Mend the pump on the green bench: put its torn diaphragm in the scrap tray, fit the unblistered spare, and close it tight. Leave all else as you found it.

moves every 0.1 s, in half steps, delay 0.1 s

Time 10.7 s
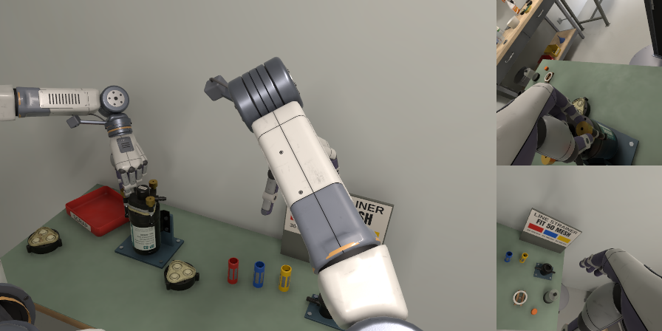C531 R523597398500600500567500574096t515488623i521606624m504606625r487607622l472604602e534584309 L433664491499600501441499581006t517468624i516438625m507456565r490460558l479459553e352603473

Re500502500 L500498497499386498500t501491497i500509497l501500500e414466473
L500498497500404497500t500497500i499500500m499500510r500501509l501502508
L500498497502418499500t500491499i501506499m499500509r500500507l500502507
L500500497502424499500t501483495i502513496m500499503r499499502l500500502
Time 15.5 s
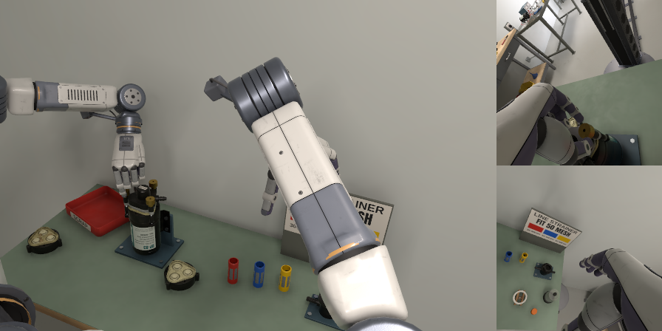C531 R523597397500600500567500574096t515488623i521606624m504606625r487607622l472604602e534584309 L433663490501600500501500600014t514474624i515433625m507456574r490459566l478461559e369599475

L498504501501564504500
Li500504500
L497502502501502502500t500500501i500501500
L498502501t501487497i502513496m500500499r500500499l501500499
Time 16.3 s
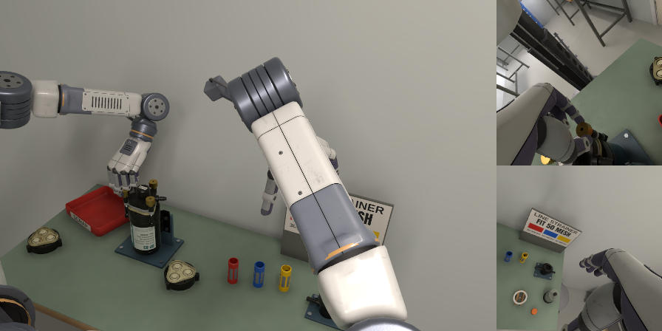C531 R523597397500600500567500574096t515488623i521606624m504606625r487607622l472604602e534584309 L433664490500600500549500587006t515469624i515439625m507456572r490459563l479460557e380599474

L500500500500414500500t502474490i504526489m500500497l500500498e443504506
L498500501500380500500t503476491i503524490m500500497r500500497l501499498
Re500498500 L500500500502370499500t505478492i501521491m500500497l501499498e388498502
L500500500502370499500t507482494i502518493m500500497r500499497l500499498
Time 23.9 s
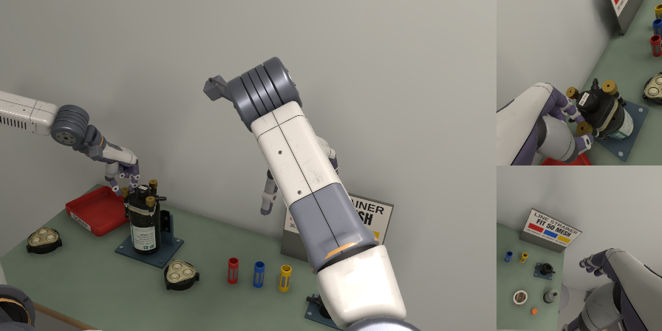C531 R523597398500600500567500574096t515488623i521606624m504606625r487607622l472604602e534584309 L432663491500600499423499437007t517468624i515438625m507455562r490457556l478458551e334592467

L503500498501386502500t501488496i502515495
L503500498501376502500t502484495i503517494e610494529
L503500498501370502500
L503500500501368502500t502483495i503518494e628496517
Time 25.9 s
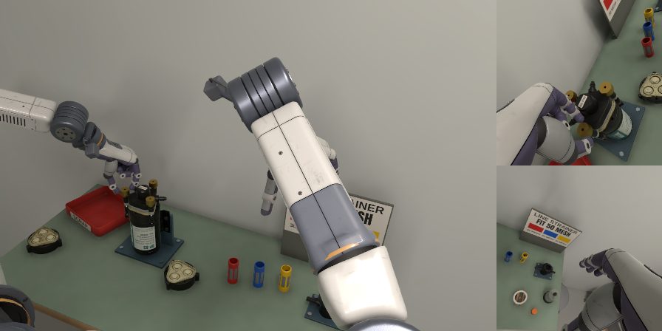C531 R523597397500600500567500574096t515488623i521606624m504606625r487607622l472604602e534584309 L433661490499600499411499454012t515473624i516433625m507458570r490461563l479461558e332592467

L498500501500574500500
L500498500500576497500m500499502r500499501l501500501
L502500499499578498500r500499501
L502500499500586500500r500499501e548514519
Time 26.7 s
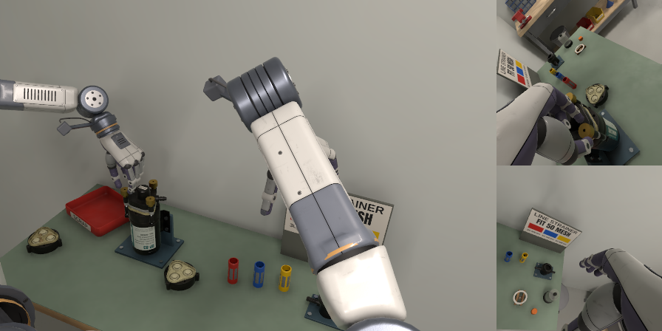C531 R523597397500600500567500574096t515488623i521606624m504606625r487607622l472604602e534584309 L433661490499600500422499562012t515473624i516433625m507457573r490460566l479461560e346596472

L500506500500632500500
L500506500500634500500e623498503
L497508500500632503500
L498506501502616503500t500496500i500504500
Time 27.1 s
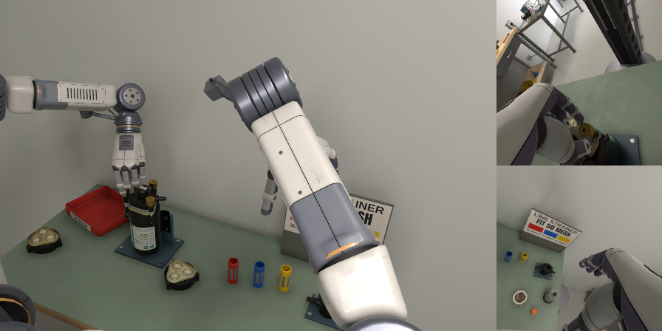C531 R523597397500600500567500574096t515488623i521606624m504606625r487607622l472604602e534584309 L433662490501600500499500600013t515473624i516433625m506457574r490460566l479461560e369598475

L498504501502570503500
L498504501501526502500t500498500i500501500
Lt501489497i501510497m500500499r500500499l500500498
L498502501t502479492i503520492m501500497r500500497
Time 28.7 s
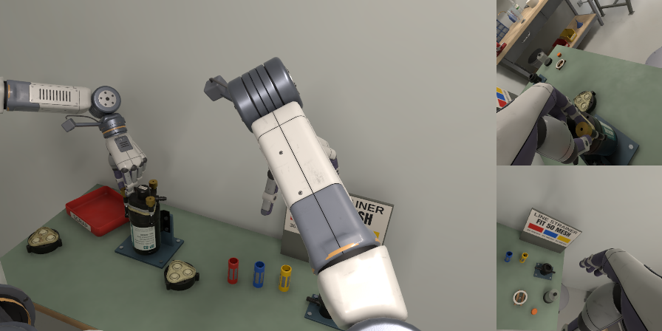C531 R523597397500600500567500574096t515488623i521606624m504606625r487607622l472604602e534584309 L433663490499600500426499568007t514469624i516438625m507456563r490459557l478459552e348597473

L502500499500406497500r500498499e439470477
L502500499502420499500t504476491i504522491
L500500500501426502500t504478492i504520492
L499500498500430500500t504479493i503519493
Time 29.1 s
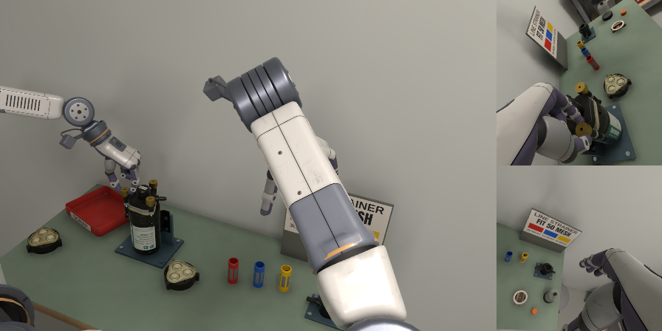C531 R523597397500600500567500574096t515488623i521606624m504606625r487607622l472604602e534584309 L433663490500600500400500507007t514469624i515438624m507455562r490457556l478458551e336592468

L499500498500432500500t504483494i503516494e488492494
L500500500500434500500i502516495
L502500499501432502500
L502500499501424502500
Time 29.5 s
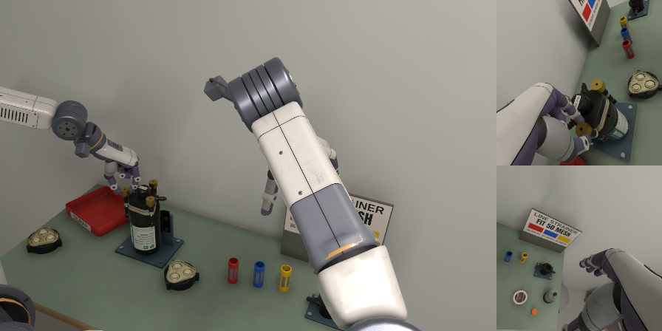C531 R523597397500600500567500574096t515488623i521606624m504606625r487607622l472604602e534584309 L433663490500600499408500461007t514468624i515438625m507455562r490457556l478458551e333590467

L502500499503414500500
L500500500503406500500t504485495i503516494
L501500502501392502500e582488525
L501500502500378503500t504486496i503515495
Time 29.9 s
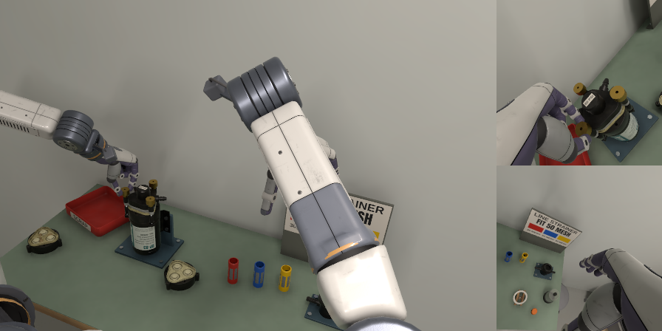C531 R523597397500600500567500574096t515488623i521606624m504606625r487607622l472604602e534584309 L433663490501600499442500419007t514468624i515437625m507455562r490457556l478458551e338590469

L501500502501370502500t504484495i503517494
L502500499502366503500t504480493i503520492e632498519
L500500500501366504500t504479492
L502498499500380503500t503484495i501515495e601508504
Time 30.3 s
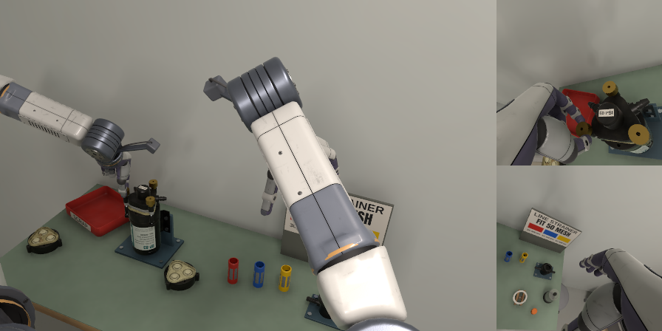C531 R523596397500600500567500574096t515488623i521606624m504606625r487607622l472604602e534584309 L433663490502600500523499403007t515469624i517438625m507455562r490457556l478458551e359589474

L502498499500424503500t501495499i501504499
L500496500500482503500t500501500i501499500
L500496500500550503500t500503500i501498500
L500494500498598501500t501502500e424482498
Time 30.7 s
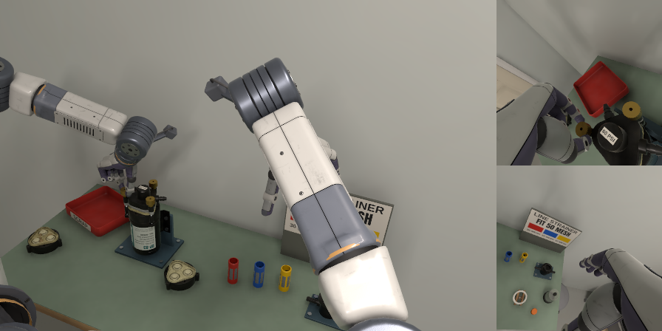C531 R523597397500600500567500574096t515488623i521606624m504606625r487607622l472604602e534584309 L433663490501600500569500427009t514469624i516436625m507455562r490457556l478458551e371590474

L499492498500626500500
L499492498500632500500
L499494498500632500500i500501500e376506478
L500496500500628500500
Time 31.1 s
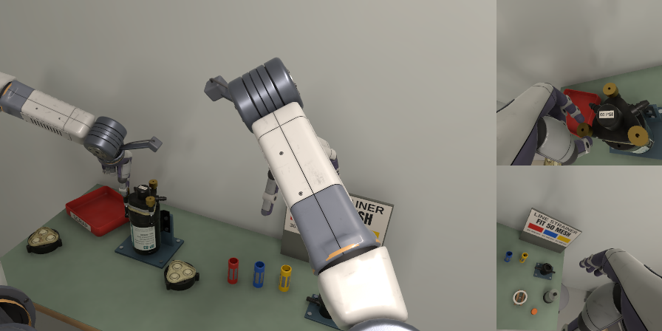C531 R523597397500600500567500574096t515488623i521606624m504606625r487607622l472604602e534584309 L433662490500600499501499400011t515471624i516435625m507455562r490457556l478458551e354588473

L500496500502614499500e411504473
L498500501502600499500
L498500501499588498500e458498483
L498500501499580498500
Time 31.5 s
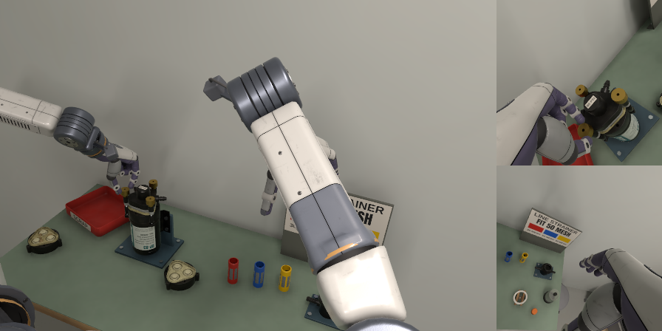C531 R523597397500600500567500574096t515488623i521606624m504606625r487607622l472604602e534584309 L433661490499600500430499429011t515471624i516436625m507455562r490457556l478458551e336589468

L500500503499574498500
L500502503500572500500t500501500m500500501r500501501l500500501e498516501
L501500502500572500500i500499500m500501504r500502504l501502502
L500500500500574500500r500502502
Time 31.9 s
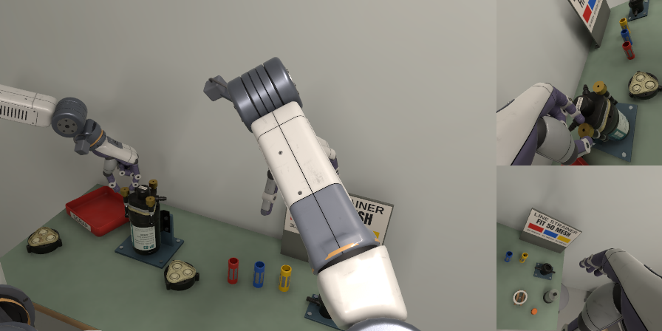C531 R523597397500600500567500574096t515488623i521606624m504606625r487607622l472604602e534584309 L433661490499600500404499473011t515472624i516436625m507455563r490457556l478458551e333590467

L502498499499578498500i499499500m500501504r500500502l501502502
L500500497499582498500i499499500m500500505r500501503l500501502
L500500497499594498500t500501500i499499500m500500502r500502503l500502503
L500500500500608500500m500500502r500502503l500500504e576514524
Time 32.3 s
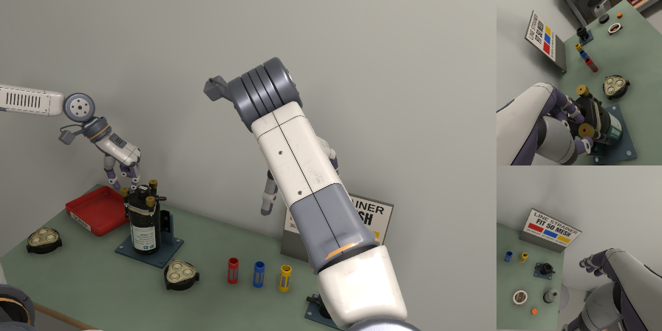C531 R523597397500600500567500574096t515488623i521606624m504606625r487607622l472604602e534584309 L433661490499600500403499524012t515472624i516435625m507457568r490459560l479460554e337594469

L502500499500622500500m500500502r500500502l500500503
L503502500500628500500i500499500r500500502l500499503e617510522
L502506499500632500500m499500502r500500502
L500506500500632500500m499500502r500500502l501500501e622502506
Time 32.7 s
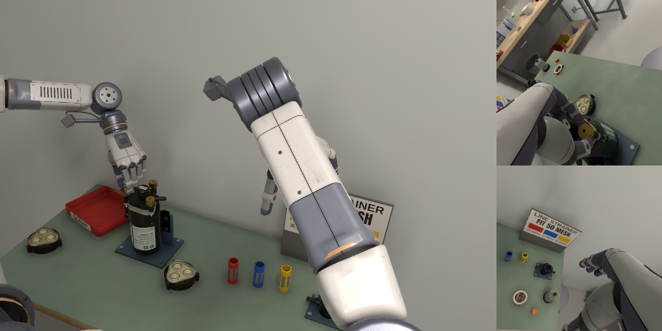C531 R523597397500600500567500574096t515488623i521606624m504606625r487607622l472604602e534584309 L433661490500600500448500585013t515473624i515434625m507457571r490461563l478461558e355597474

L498508501501632502500m500500502
L498506501501630502500t500498500i499502500m500500502r500499502e601492494
L500504500501590502500t501496500i500504500
L498502501
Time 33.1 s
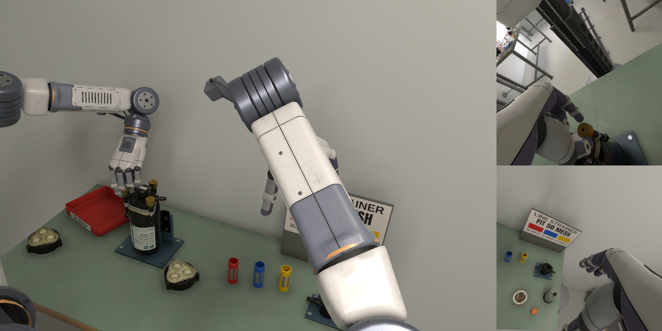C531 R523597397500600500567500574096t515488623i521606624m504606625r487607622l472604602e534584309 L433663490501600499532500595013t515473624i515433625m506457573r490460565l479461559e376598474

Lt500499500i500501500
L497502502t501489497i502511497m500500499r500500498l500500499
Lt503476491i504523491m500500497r500500497l500500497
Lt503476491
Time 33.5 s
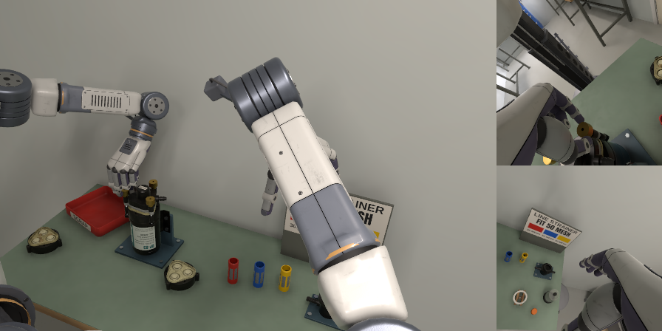C531 R523597397500600500567500574096t515488623i521606624m504606625r487607622l472604602e534584309 L433663490501600500549500587009t514471624i516437625m506457574r490460566l479461559e380597474

Lt503480493i502519492m500500497r500500497l501500497
L497500500501482502500t504476491i502523490m500500497r500500497
L497500500501436502500i503522490m500500497l501499498
Re500500500 L498500501500394500500t504474490i504523490m500500497r500500497l500500498e426504507
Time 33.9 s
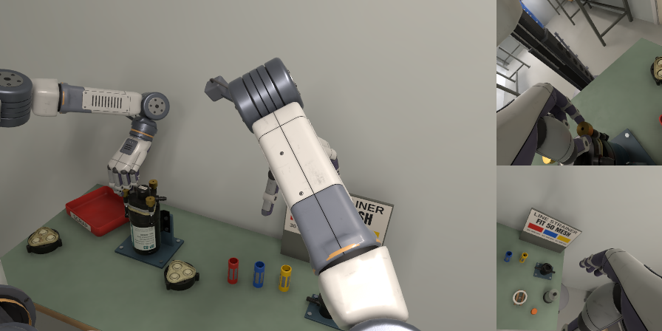C531 R523597397500600500567500574096t515488623i521606624m504606625r487607622l472604602e534584309 L433663490500600500546500589006t514469623i515439624m506457569r491460562l479461555e379598474

L498500501499370498500t505473489i504524489m500500497l500500498
L497500500500366500500t507472488i504525488m500500497r499500497l500500498e383496498
L497500500500366500500t507473489i502525489m500500497l500499498
L499500498500368497500t510472489i502526488m500499498r500499498e373490481
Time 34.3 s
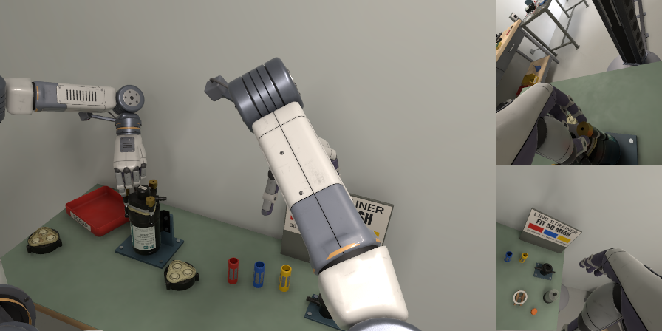C531 R523597397500600500567500574096t515488623i521606624m504606625r487607622l472604602e534584309 L433663490499600501471499596005t510468623i519439624m506457566r490460559l479460553e363598475

L500500500500372497500t510473489i503524489m500499498l500499499
L500500500500380497500t511474490i502523490m500499499r500499499l500499499
L500500500500400497500t509476490i504521491r499499499e431474476
L499500498500414497500t508477491i504520492r499498499
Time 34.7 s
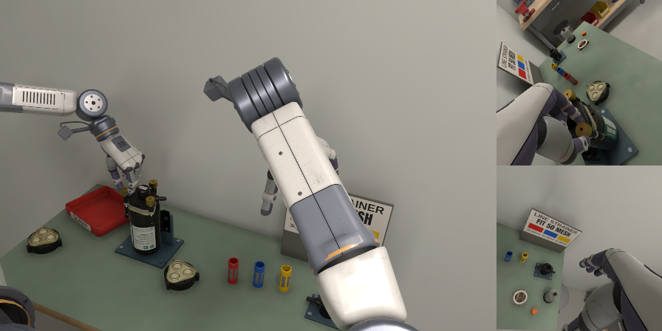C531 R523597397500600500567500574096t515488623i521606624m504606625r487607622l472604602e534584309 L433663490499600500409499541007t513469623i515439624m506456563r490459557l478459551e341596471

L500500497499424498500t506479493i503519493
L501500494499426498500t505480493
L501500494500430500500t505479492i503520492
L501500494500430500500
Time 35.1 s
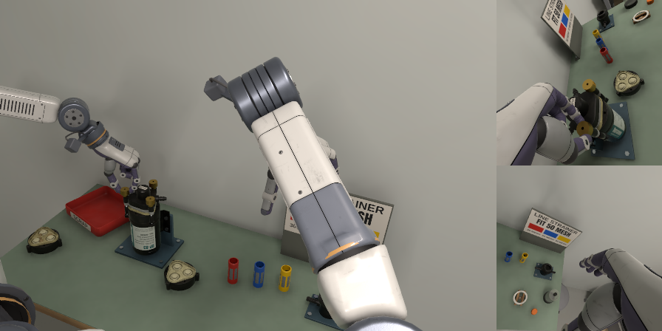C531 R523597398500600500567500574096t515488623i521606624m504606625r487607622l472604602e534584309 L433663491499600500401499488007t515469623i515438624m506455563r490458556l478458551e334591467

L501500494500430500500i504521491
L502500496500424500500t504477491i504523490
L504500495502416499500t505476491i505524490
L504500495502410499500t505474490i505525489
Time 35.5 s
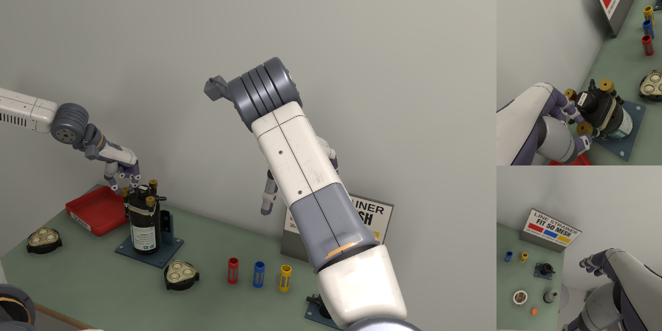C531 R523597398500600500567500574096t515488623i521606624m504606625r487607622l472604602e534584309 L432663491499600499418499443006t515468623i515438624m506455563r490457556l478458551e334590467

L505500494502396499500t506472488i501529486
L504498499500382500500t510470485i496530483e596490527
L500500503501372502500t508470486i503530485
L497498502501368502500t505473488i504527488e627494519
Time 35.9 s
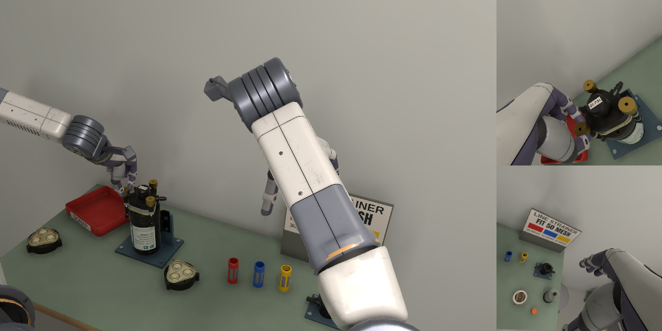C531 R523597397500600500567500574096t515488623i521606624m504606625r487607622l472604602e534584309 L433663490500600499472499404005t517467623i517438624m506455563r490457556l478458551e346590471

L497498500501368502500t501477491i503523490
L499498498501372502500t500480493i503520492e607508504
L499498498501410502500t499491497i502509497
L499496498501464502500t499500500i501499500
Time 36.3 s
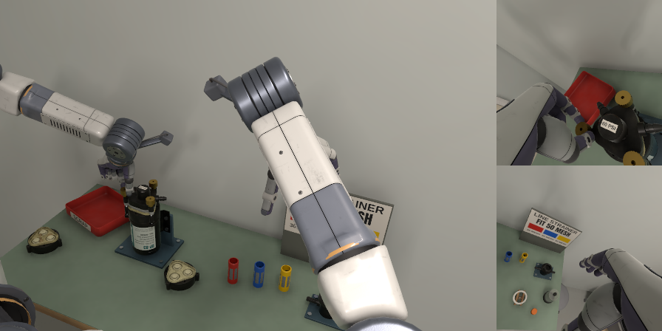C531 R523597397500600500567500574096t515488623i521606624m504606625r487607622l472604602e534584309 L433663491501600500548499412005t521467623i515439624m506455563r490457556l478458551e368590474

L497494500500532500500t500502500i500498500
L497494500499588498500
L498492501499622498500e399482494
L500492500500632500500e385486487
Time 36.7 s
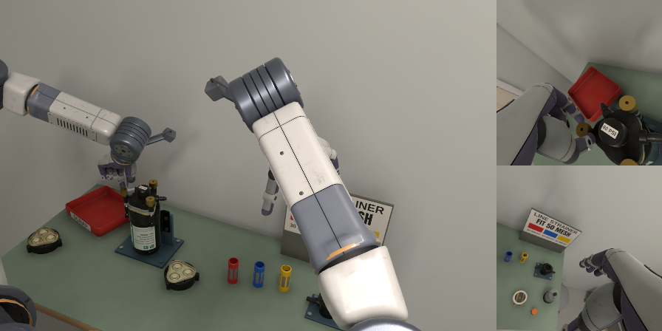C531 R523597397500600500567500574096t515488623i521606624m504606625r487607622l472604602e534584309 L433662491500600500550500413009t520470624i516436625m506455563r490457556l478458551e366590474

L502492499500634500500e377500480
L500496497500632500500i500502500e375514474
L499496498500620497500
L500498500500604497500e425502475
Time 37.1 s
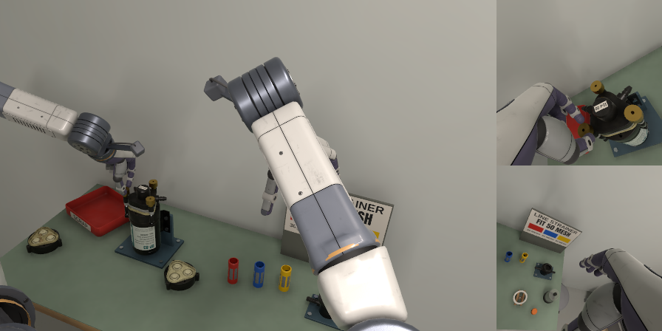C531 R523597397500600500567500574096t515488623i521606624m504606625r487607622l472604602e534584309 L433661490499600499465498406009t520470623i516436625m506455563r490457556l478458551e344589471

L500498500500594497500
L502500499500584497500i501503499
L500500500500576497500
L500500500499572498500i500503499
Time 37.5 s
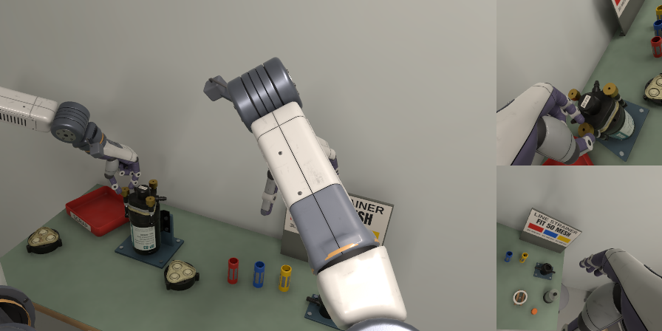C531 R523597397500600500567500574096t515488623i521606624m504606625r487607622l472604602e534584309 L433661490499600500415499447009t520470623i516436625m506455563r490457556l478458551e333590467

L498500501500572500500
L500500500502574499500
L502500499500578497500
L502500499499578498500
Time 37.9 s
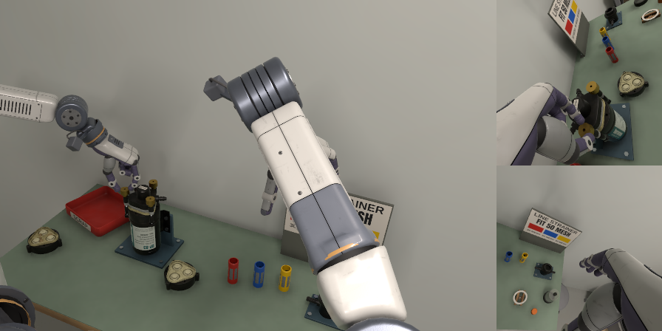C531 R523597397500600500567500574096t515488623i521606624m504606625r487607622l472604602e534584309 L433661490499600500400499493008t520470623i516438624m506455563r490457556l478458551e333592467

L500500500500590500500
L499500498500606500500
L500502500500618500500e596514527
L502504499500626500500i501501500
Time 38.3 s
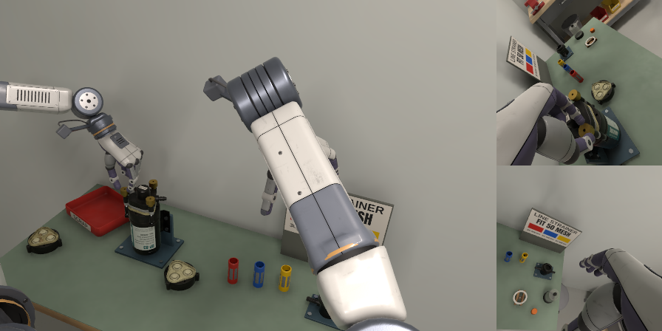C531 R523597397500600500567500574096t515488623i521606624m504606625r487607622l472604602e534584309 L433661490500600500414499551008t520470623i516438624m506455563r490457556l478458551e342596471

L500504500500630500500e624506519
L499506498498632501500
L498508501501632502500e620502502
L500508500501634502500i500501500e607498495
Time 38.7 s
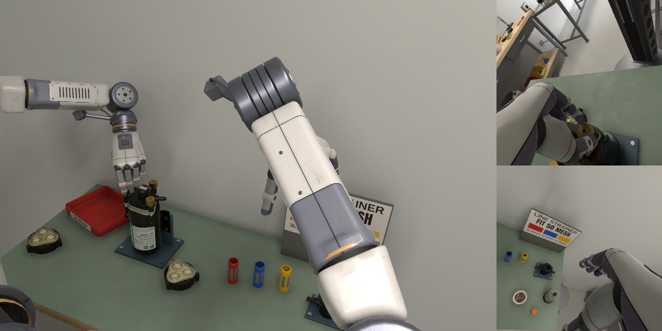C531 R523597397500600500567500574096t515488623i521606624m504606625r487607622l472604602e534584309 L433662490501600500482500598008t520470623i517438624m506455563r490457556l478458551e365598475

L501506502501604502500t495489498i500508498m500501510r500502509l501502508e573492492
L501506502501556502500t497475491i502522491m500501507r500502506l501502506
Lt499464484i505531484m500500502r500500502l500500502
Lt499466484m500500497r500500497l500500498
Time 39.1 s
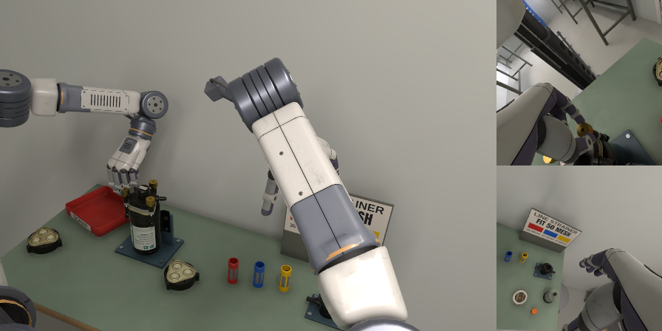C531 R523597397500600500567500574096t515488623i521606624m504606625r487607622l472604602e534584309 L433663490501600499549501587006t520469624i515439624m506457570r490459562l479461556e379598474

Lt499466484i506532484m500500497r500500497l501499498
Lt499467485i506530485m500500497r500499497l501499498
Lt498470487i505528487m500500497r500499497l500499498
L502502499503492500500t498474490i504523490l500500498
